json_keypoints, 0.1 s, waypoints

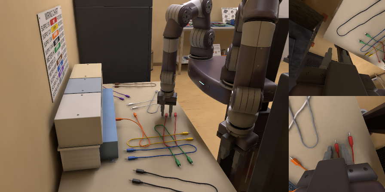R 256 -80 822, -7 -17 -98, -94 34 1, 30. L 200 446 956, -10 -18 -98, 41 -90 12, 32. Base. Camera 551 933 1415, -15 -89 -43, -99 16 1
{"right": {"points": [263.9, -60.2, 939.7, 279.2, -88.8, 821.5, 232.3, -71.8, 821.9]}, "left": {"points": [212.9, 466.7, 1073.6, 211.1, 422.2, 959.2, 189.9, 468.9, 953.0]}, "base": [0.0, 0.0, 0.000]}

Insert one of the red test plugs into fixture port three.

{"right": {"points": [262.4, -60.7, 933.2, 279.4, -88.6, 815.1, 232.6, -71.3, 814.8]}, "left": {"points": [212.3, 466.8, 1073.6, 210.6, 422.0, 959.4, 189.9, 468.9, 953.0]}, "base": [0.0, 0.1, 0.000]}
